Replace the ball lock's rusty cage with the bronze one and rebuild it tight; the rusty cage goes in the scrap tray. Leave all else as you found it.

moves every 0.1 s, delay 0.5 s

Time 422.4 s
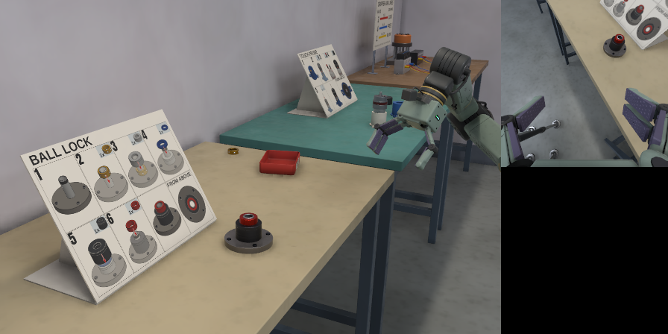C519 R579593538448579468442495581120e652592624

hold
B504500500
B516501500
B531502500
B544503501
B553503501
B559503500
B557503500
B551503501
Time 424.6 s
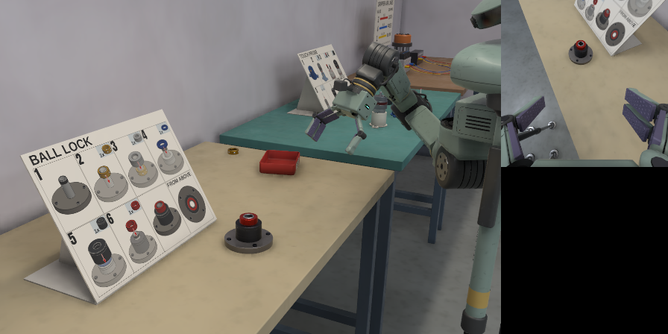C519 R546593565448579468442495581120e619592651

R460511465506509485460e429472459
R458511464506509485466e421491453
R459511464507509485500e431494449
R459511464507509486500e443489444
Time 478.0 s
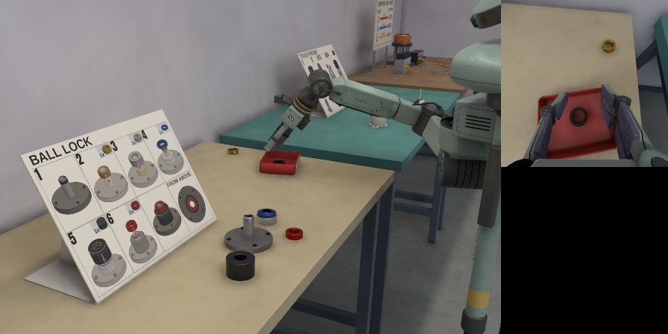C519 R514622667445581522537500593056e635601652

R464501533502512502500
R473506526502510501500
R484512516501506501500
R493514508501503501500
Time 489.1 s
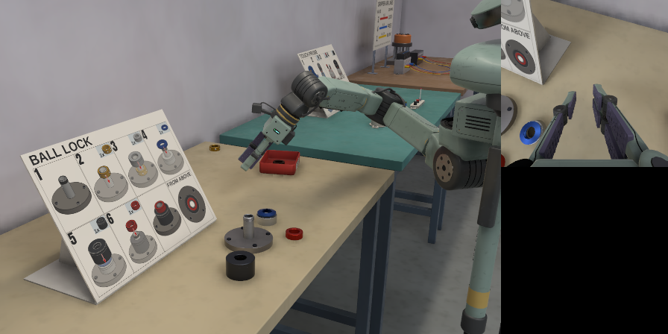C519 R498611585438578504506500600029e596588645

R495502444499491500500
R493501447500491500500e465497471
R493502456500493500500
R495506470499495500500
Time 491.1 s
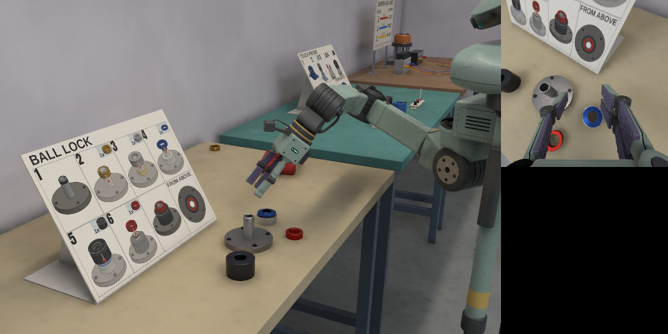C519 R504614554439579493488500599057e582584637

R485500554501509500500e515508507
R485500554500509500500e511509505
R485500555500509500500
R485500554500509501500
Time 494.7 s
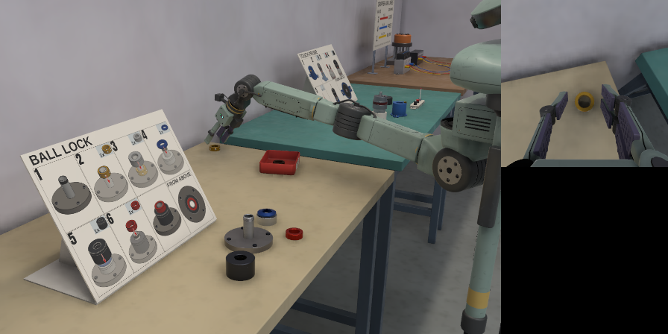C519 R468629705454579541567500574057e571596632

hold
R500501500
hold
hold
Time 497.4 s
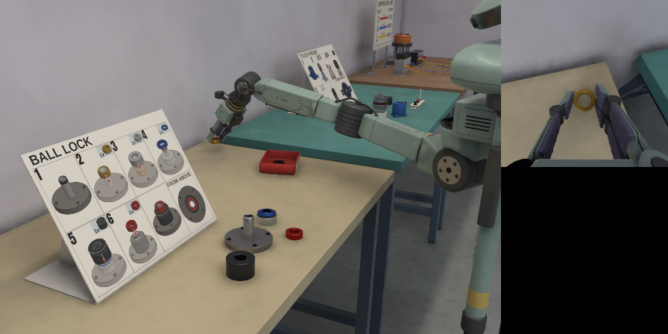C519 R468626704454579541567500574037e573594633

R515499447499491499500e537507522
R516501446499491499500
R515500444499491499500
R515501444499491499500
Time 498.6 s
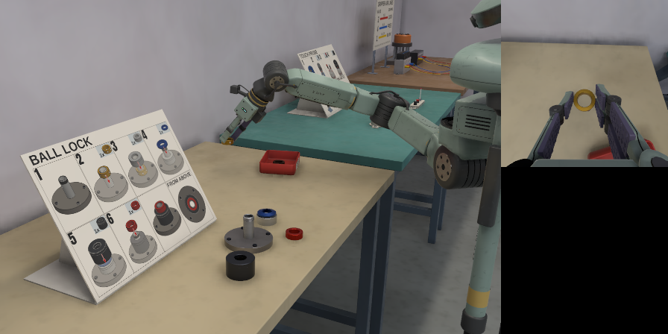C519 R483612651444578527542499591037e602592647

R515500443500491499500
R515501443500490500500
R515500444499490500500e490501497
R515500443499491499500
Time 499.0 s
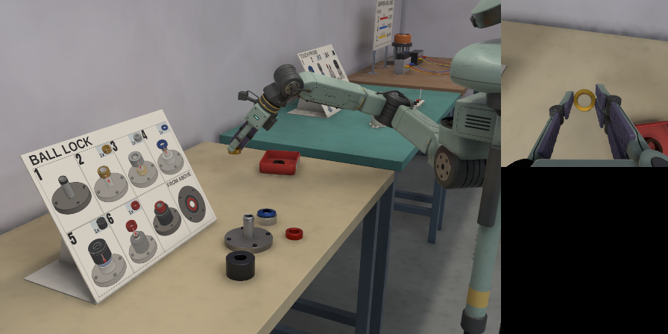C519 R489612628441578519530500595037e605591648

R515500443499491499500
R515500443500491500500
R514500444500490500500
R512500444499490500500
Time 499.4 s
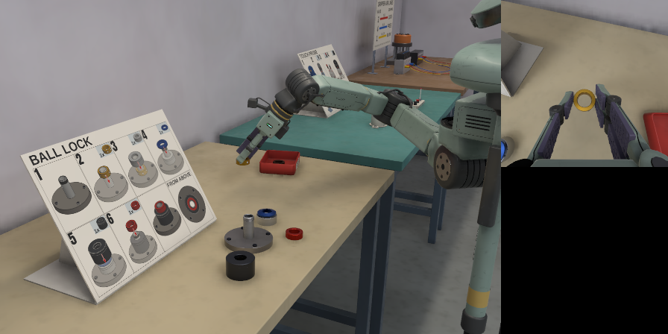C519 R496612604439578511517499599037e604590648

R508500444499491500500
R504501443500491500500
R498501443500490500500
R492501443499490500500
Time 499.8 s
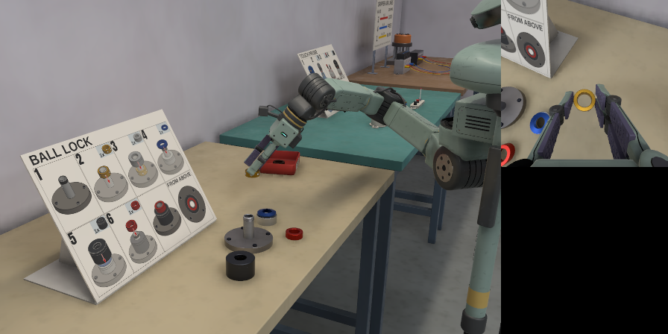C519 R502612579438579503504499600037e597587645

R489501446499491500500
R488502448500492500500
R491504461500494500500e473501476
R495507477499496500500
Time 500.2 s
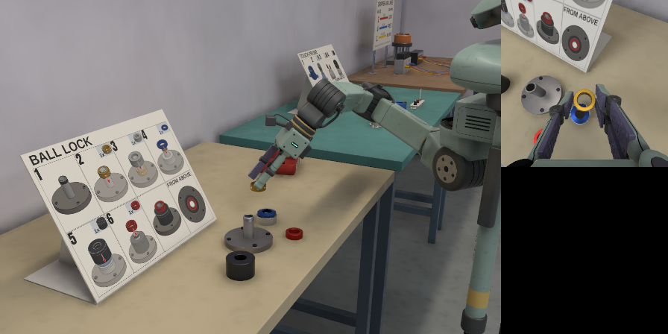C519 R505612555439579494490499599037e585583639

R498506490499498501500
hold
hold
hold
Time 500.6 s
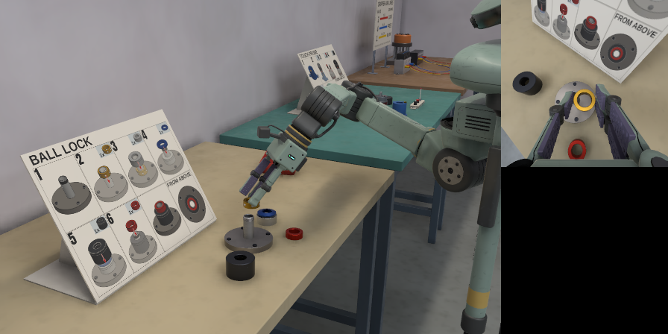C519 R500613532440579487478499597037e569580626

hold
hold
R500499501
hold
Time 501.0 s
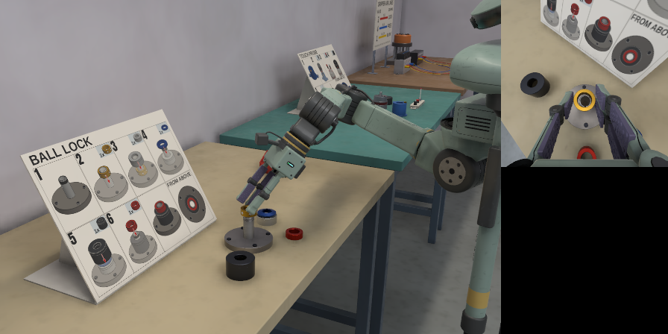C519 R499615528440579485475500597037e565581622

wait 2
R500504500
R500509500
R500514500
R500518500
R500522500
R500525500
R501520500
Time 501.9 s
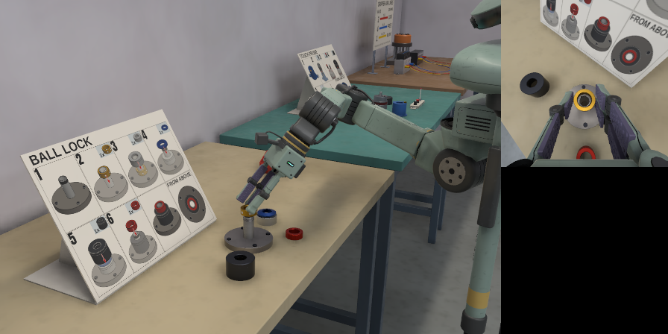C519 R499616529440579485475500597037e565581623

R501514500
R500507500
hold
hold
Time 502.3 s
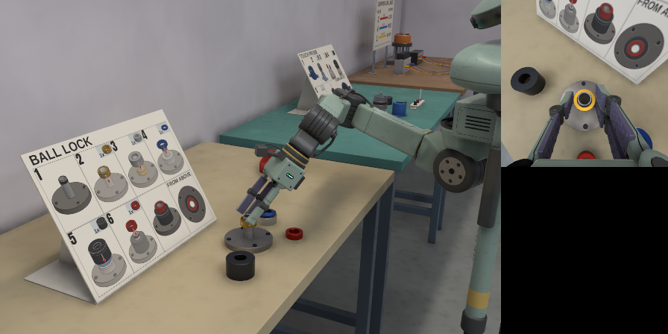C519 R499623529440578485475500597037e565585623

R501501500500500499515
R501501500500500499509
hold
hold
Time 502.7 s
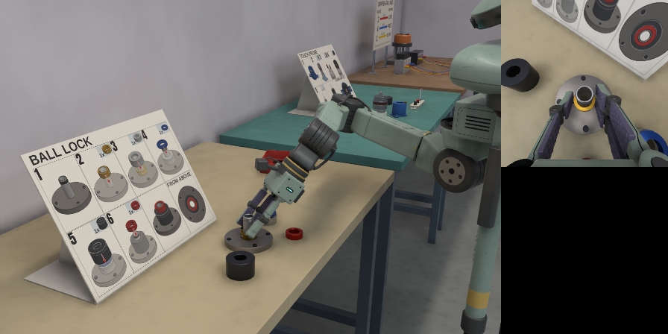C519 R499630529440578485475500597037e564588624

R499496500
R499489500
R500477501
R501466503
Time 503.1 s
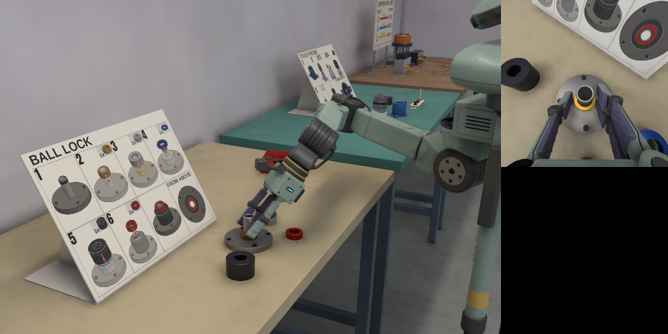C519 R500630528440579485475500597044e564588624

R505465513500502500522
R512476529501506498500
R518487541501509497500
R520496544500510497500
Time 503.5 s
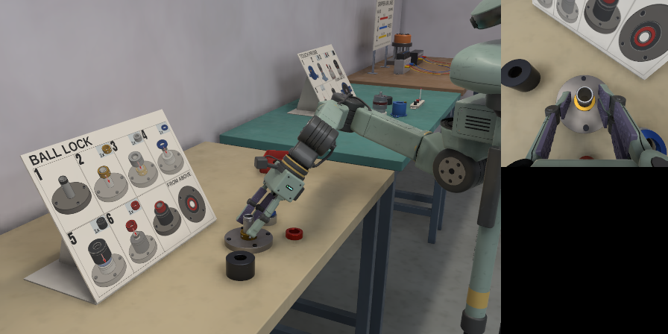C519 R499628529441579485475500597046e564587623

R519504543500509497500
R516513538501508497500
R512519528501506497500
R506520514
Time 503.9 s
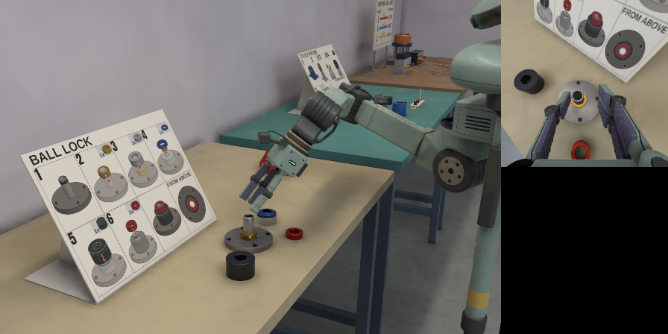C519 R502615535441580488479500598049e569581626

R502517504500501499500
R500511501
R500505500
R500502500
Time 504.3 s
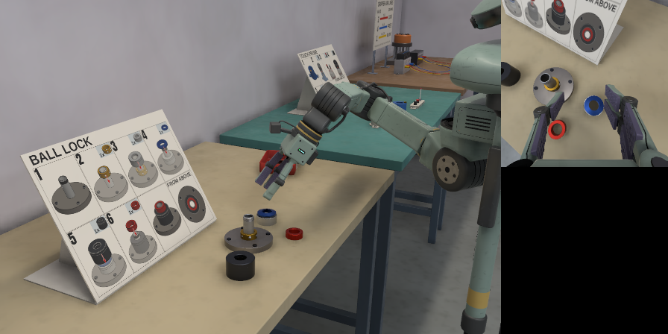C519 R510616553443582495492500600068e582582636

hold
hold
hold
R500506500
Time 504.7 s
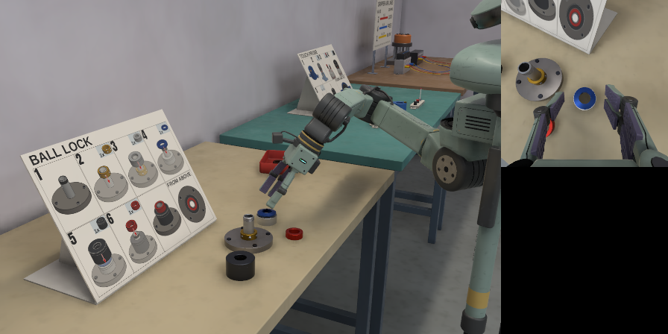C519 R511623556444583497495500600068e585585639

R499512500
R499516500
R500517500500500500490
R501516500
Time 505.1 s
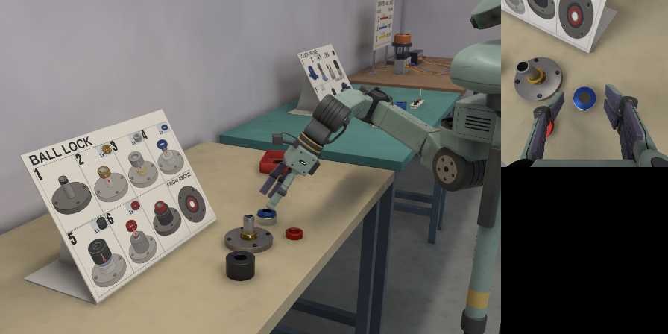C519 R511623556444583497495500600068e585585639

R501512500500500500473
R500508500
hold
hold
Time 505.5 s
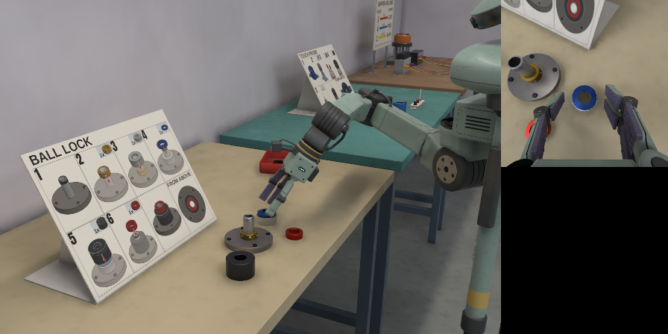C519 R511629556444583497495500600068e584587639

R500494500e499499499
R500485500e499496499
R499470500
R499460498
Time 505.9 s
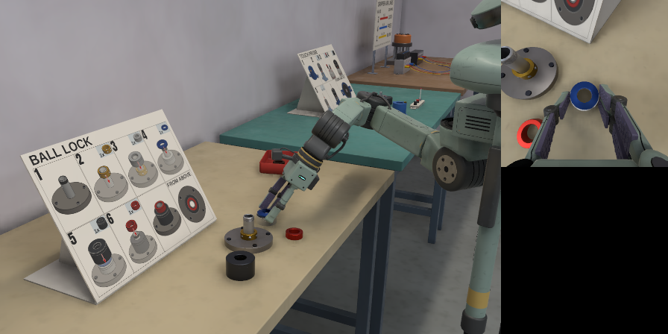C519 R511633556444583497495500600049e584589640

R496459487500498500500
R490465475500495500500
R485480463500492500500
R483493456500490501500
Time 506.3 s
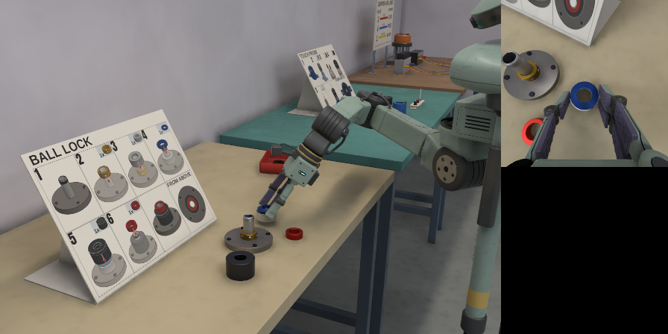C519 R511628556444583497495500600048e584589639

R483500455500490501500
R484501460500491501500
R489505473500494501500
R494507484499496501500
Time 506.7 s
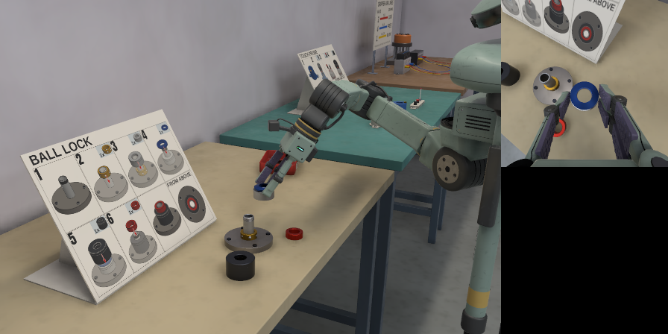C519 R508613549445583494490500600048e580580635

R498505494
R500502498
hold
R500500500
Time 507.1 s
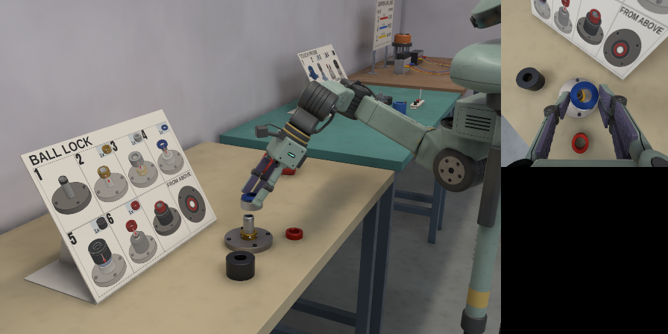C519 R501613532446583488477499597048e567578623

R500500500
R500506500
R500513500
R500515501
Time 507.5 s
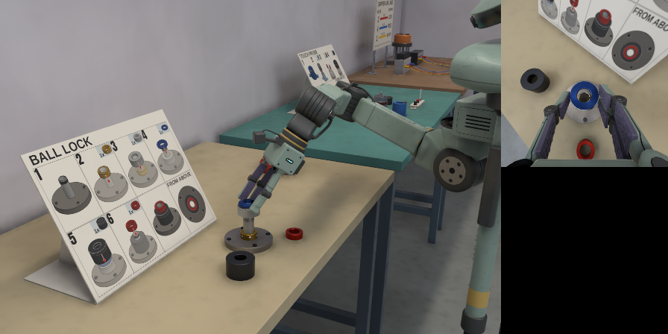C519 R500615529446583486475500597048e565579621

R501513501
R501512500
R500513500e497509499
R500513500
R501513500
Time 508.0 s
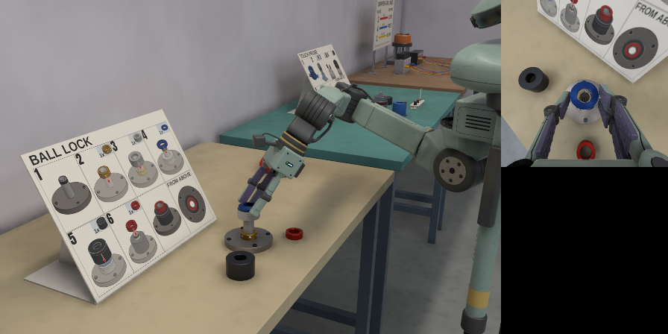C519 R500617529446583486475500597048e564580621

R501513500
R500511500
R500506500
hold
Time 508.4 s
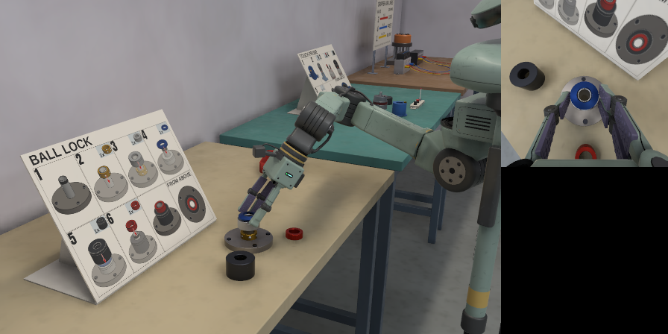C519 R500623529446583486475500597048e564583622

hold
R500501500500500499515
R500501500500500499510
hold
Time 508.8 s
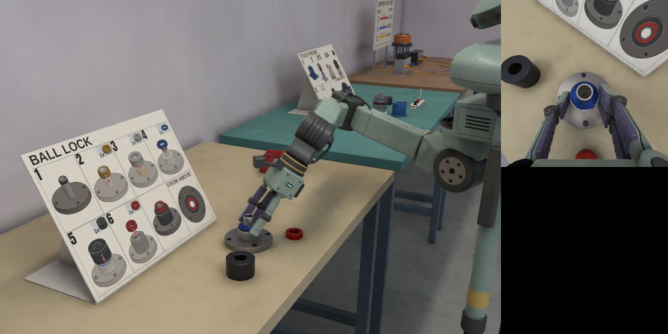C519 R500629529445583486475500597048e564586623

hold
R500498500
R500491500
R500482500500500501519
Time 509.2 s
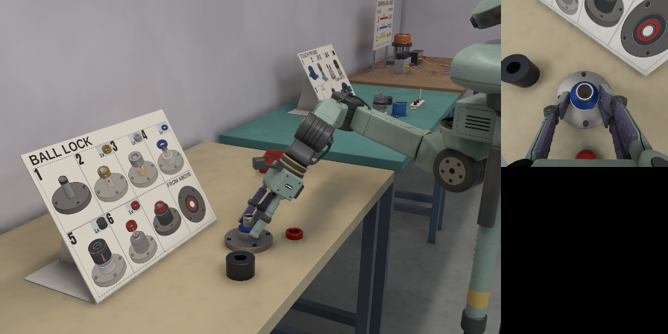C519 R501629529446583486475500597051e564586623

R500471496
R499464489500498500500
R496472473500495500500
R494485458500492501500
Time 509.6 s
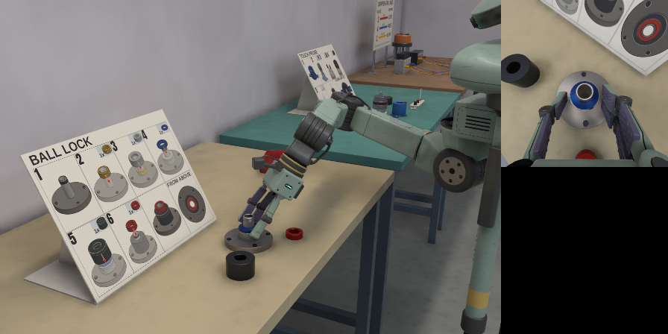C519 R501629529446583486475500597058e563586623

R494495449500491502500
R494499448499491502500
R494503451499491501500
R495508458499492501500
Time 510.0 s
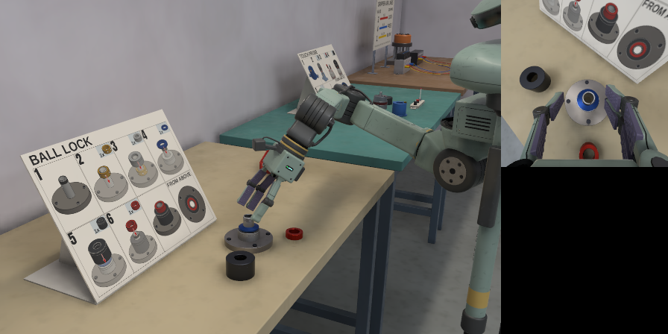C519 R500616526446583485473500596073e563581620

R497513472499494501500
R499517488
R499514497
R500509500
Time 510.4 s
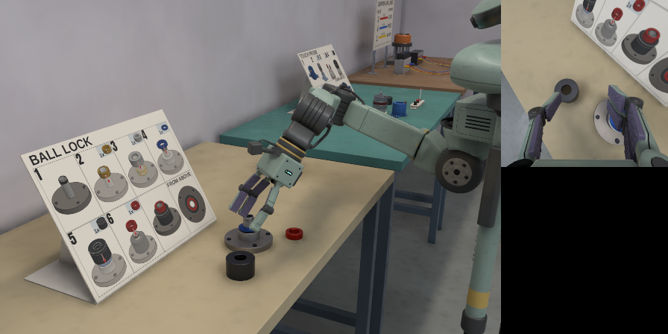C519 R498614505447582478461500592077e554578607

R500504500
hold
hold
hold
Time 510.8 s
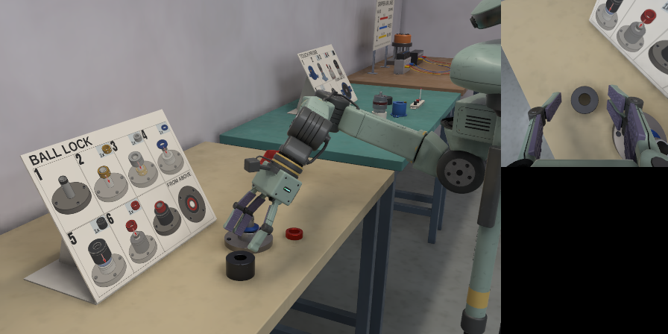C519 R496620495448581474455500589077e549580598

R500506501
R501512501
R500516501
R500515500500500500490
R500514500
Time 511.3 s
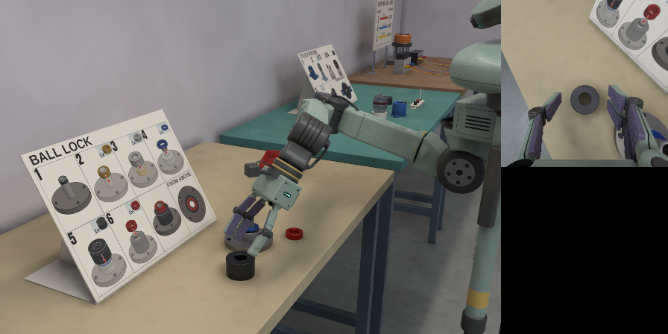C519 R496621495448581473455500589077e548581598

R500512500500500500473
R500508500
hold
hold
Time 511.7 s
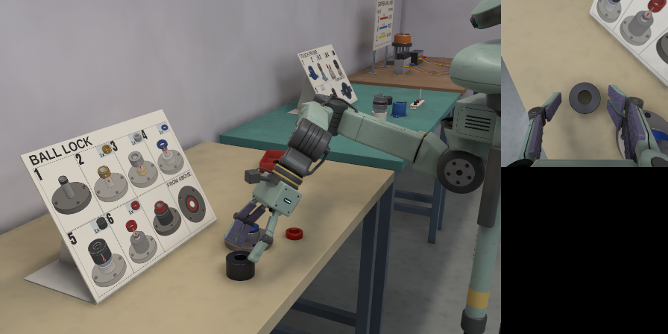C519 R496626495448581473455500589077e548583599

R500493500
R500482501
R500466501
R501457504
